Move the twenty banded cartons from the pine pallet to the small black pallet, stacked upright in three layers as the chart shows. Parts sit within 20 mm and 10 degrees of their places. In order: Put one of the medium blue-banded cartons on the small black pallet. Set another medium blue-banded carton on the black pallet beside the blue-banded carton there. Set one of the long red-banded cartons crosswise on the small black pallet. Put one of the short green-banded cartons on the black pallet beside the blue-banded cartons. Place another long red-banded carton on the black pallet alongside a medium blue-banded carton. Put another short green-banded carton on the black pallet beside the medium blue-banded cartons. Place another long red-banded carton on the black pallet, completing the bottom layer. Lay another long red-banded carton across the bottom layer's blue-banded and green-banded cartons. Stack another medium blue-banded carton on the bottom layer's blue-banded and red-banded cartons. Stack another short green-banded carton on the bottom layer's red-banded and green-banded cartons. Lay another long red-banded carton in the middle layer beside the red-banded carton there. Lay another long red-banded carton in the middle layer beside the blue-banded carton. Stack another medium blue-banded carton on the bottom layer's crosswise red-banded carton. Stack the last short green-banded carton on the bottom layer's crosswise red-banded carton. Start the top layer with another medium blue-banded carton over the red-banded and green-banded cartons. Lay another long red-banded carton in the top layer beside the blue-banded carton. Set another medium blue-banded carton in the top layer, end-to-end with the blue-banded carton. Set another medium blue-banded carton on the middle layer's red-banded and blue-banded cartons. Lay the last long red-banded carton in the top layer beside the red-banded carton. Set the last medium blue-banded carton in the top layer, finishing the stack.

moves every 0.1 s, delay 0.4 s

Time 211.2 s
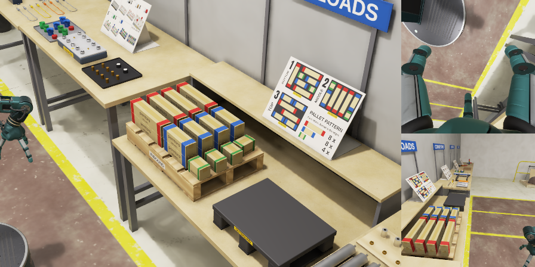C534 R295840711500600500592500540148t500416653i573542653m427542653e256756694

hold
R500500501500501500500t500506500i495497500m505497500
R499501502500504499500t500512500i490494500m510494500
R498502506500507499500i490494500m510494500
R497502509501511499500t500509500i491495500m509495500
R495500515501515499500t500506500i491495500m509495500
R492498520500518499500t500505500i491495500m509495500
R490495524500519500500t500505500i491495500m509495500
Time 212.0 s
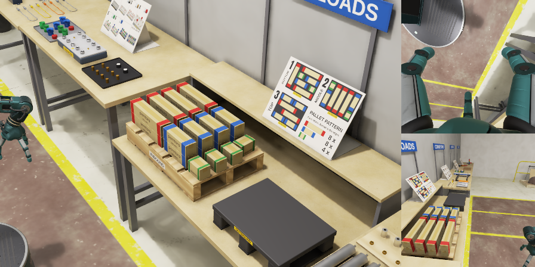C534 R295841711501600500593499536135t500424653i566538653m434538653e256756694

R489491526501519501500t500507500i492495500m508495500
R489489527501519501500t500508500i497498500m503498500
R489487528501519501500t500508500i497498500m504498500
R488486528501520501500t500497500m501499500
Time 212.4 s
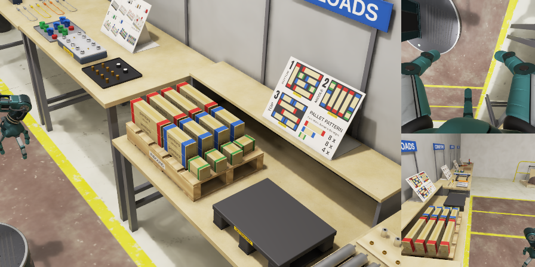C534 R293841718502600499599498515113t500433653i555532653m445532653e255756694

R488485528501520501500t500501500i491495499m509495499
R488484528500519501500t500500499i499499500m501499500
R488483529500519500500t500506500
R487483528501519500500
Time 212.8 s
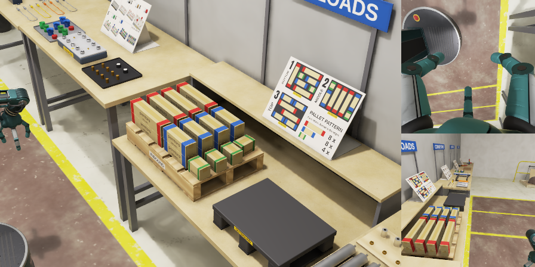C534 R288836730501600500599499487099t500441653i550529653m451529653e253757694

R487483528501520500500t500503500
R487483528501520500500
R487482528501519500500
R487482528500519501500
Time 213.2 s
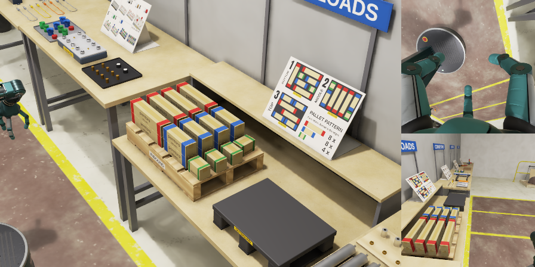C534 R283829741501600499592499460094t500442653i547527653m453527653e249757694

R488483528500520501500
R488483528501520500500
R488483526501519500500
R488483525501519500500
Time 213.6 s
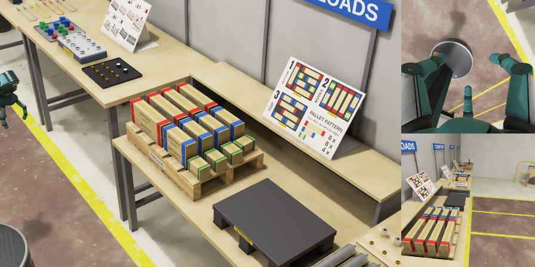C534 R278822753501600499577499437094t500445652i548528653m453527653e246757694

R488484525501519500500
R489487524500519500500
R490490522500519500500
R491493517501517500500
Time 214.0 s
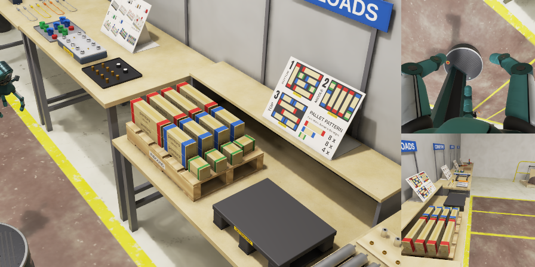C534 R273815765500600499557499418094t500445652i548528653m453527653e245757696

R493496512501514500500
R496499507501510500500
R498500504500507500500
R499501502500504500500
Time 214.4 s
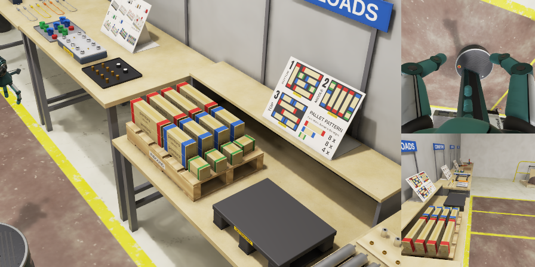C534 R269809774500600499532499405094t500445652i548528653m453527653e245757699

hold
hold
hold
B500500499
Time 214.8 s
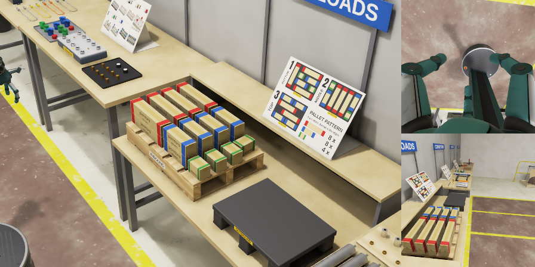C534 R267809777500600500519500402094t500445652i548528653m453527653e244757699

B500500494
B500500484
B500500472
R501500499 B500500461
B500500451
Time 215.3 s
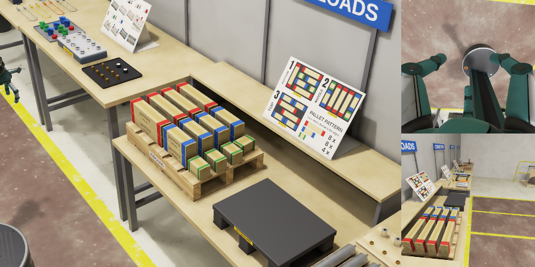C534 R267809777500600500518500402094t500445652i548528653m453527653e244757699

R501500499 B500500442
R501500499500501500500 B500500434
B500500427
B500500423
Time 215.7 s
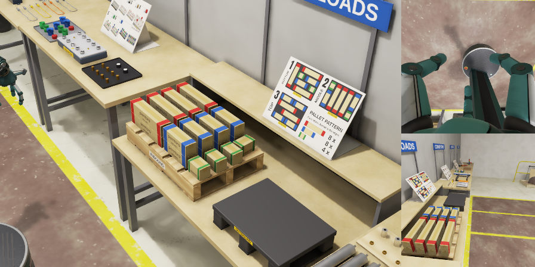C534 R276809773500600500510500400094t500445652i548528653m453527653e246757698

B500500419
B500500417
B500500416
B500500417
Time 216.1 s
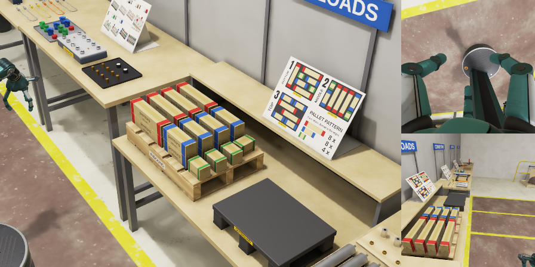C534 R293809760500600500489500401094t500445652i548528653m453527653e249757692

B500500420
B500500424
B500500430
B500500438
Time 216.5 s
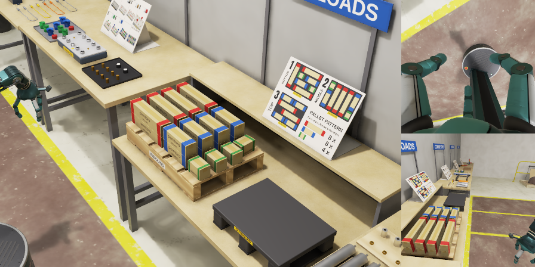C534 R311809740500600500466500406094t500445652i548528653m453527653e251757685

B500500446
B500500455
R500500501 B500500465
B500500476
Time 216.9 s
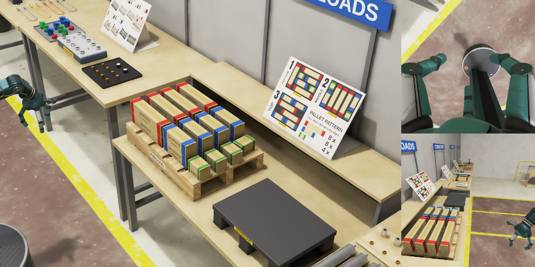C534 R322809719500600500447500415094t500445652i548528653m453527653e252757678

B500500488
R500500501500499500500 B501500497
B505500503
B510500506
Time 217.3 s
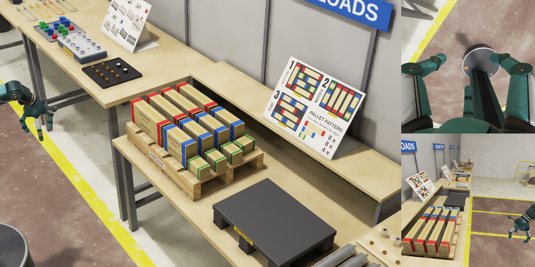C534 R326809707500600500437500422094t500445652i548528653m453527653e252757674

B516500508
B521500510
B526500513
B530500515
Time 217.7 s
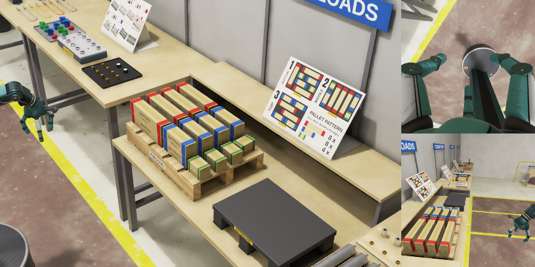C534 R327809706500600500437500422094t500445652i548528653m453527653e253757673

B535501518
B540501520
R500500500 B545501521
R501500500 B549501521
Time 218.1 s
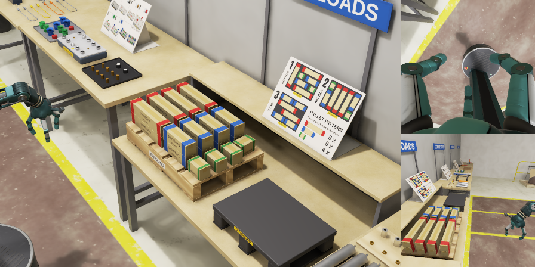C534 R335809705500600500439500421094t500445652i548528653m453527653e260757670

B553501525
B557501527
B560502529
B563502530
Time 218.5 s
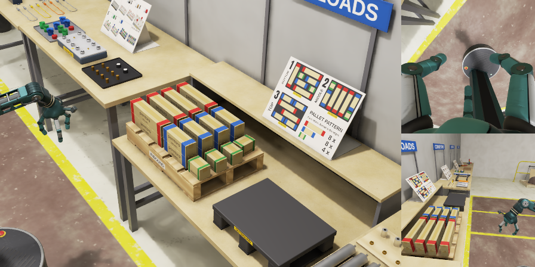C534 R348809704500600500444500417094t500445652i548528653m453527653e275757666

B567502531
B570502531
B572502534
B573502534
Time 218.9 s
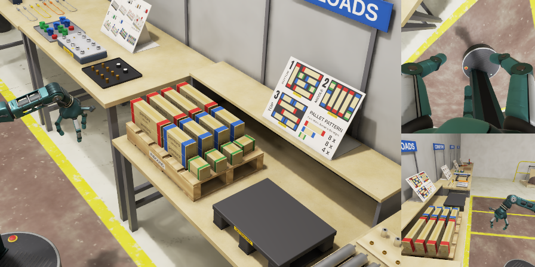C534 R367809705500600500451500413094t500445652i548528653m453527653e297757660

B575503536
B576503536
B578503536
B579503535
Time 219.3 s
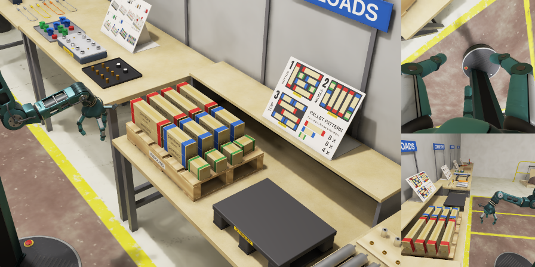C534 R391809707500600500459500409094t500445652i548528653m453527653e324757656

B579503536
B579503536
B579503536
R499500501 B578503536
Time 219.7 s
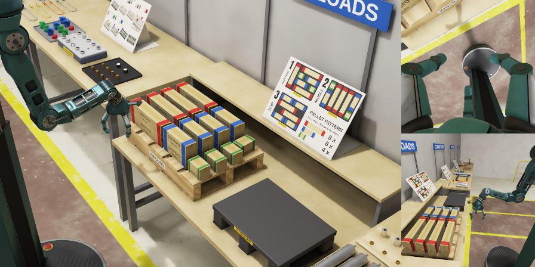C534 R416809712500600500469500405094t500445652i548528653m453527653e355757655

B577503535
B575503535
B573502534
B572502533
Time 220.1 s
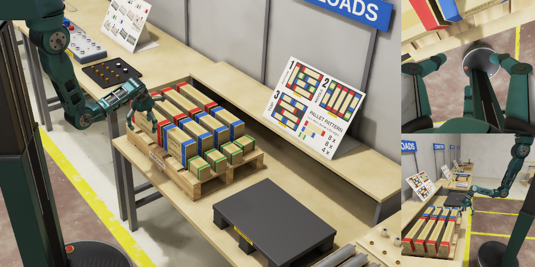C534 R441809720500600500479500402094t500445652i548528653m453527653e386757656

B569502532
B566502532
B563502530
B561502528
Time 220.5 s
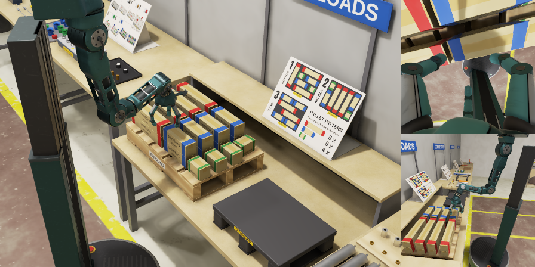C534 R464809730500600500489500401094t500445652i548528653m453527653e417757661

B557502526
R500500500 B553501524
B549501522
B544501520
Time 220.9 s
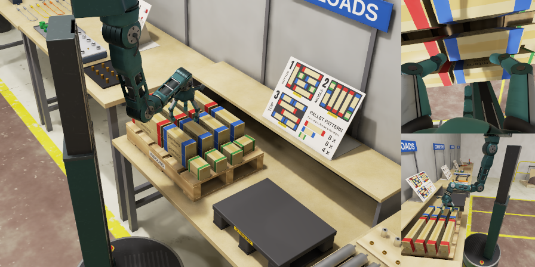C534 R483809741500600500499500400094t500445652i548528653m453527653e443757668

B540501519
B535501516
B531501514
B526501512
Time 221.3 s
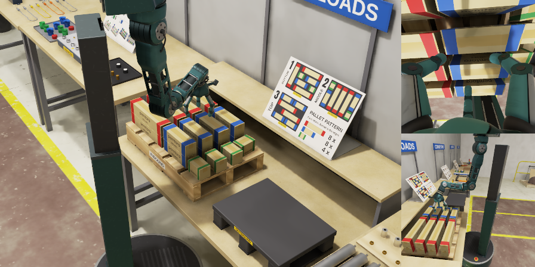C534 R498809750500600500506500400094t500445652i548528653m453527653e463757675

B521501509
B515501506
B510500504
R499499499
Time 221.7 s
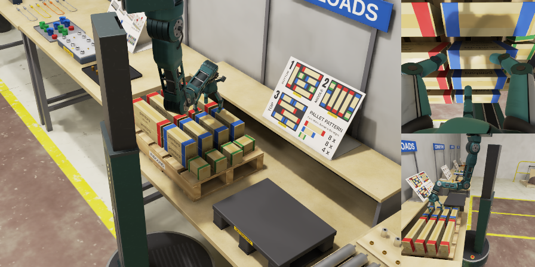C534 R507809758500600500510500401094t500445652i548528653m453527653e477757681

hold
hold
hold
hold
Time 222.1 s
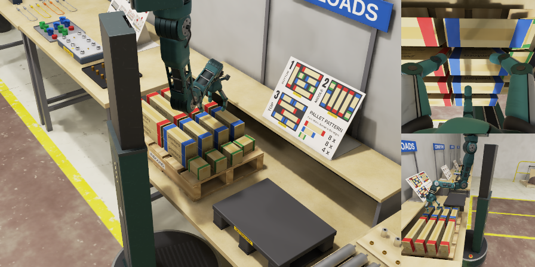C534 R512809760500600500512500401094t500445652i548528653m453527653e483757684

hold
hold
hold
R501498495
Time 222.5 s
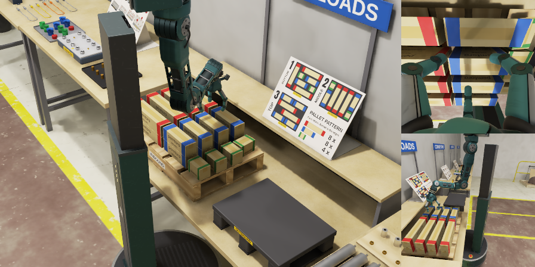C534 R511809760500600500512500401094t500445652i548528653m453527653e483757684

R503495490
R506493484500501500500
R508492482
R506493484
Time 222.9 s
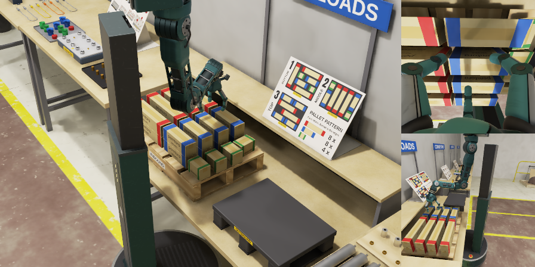C534 R511809760500600500512500401094t500445652i548528653m453527653e483757684

R504495488
R502497494
hold
hold
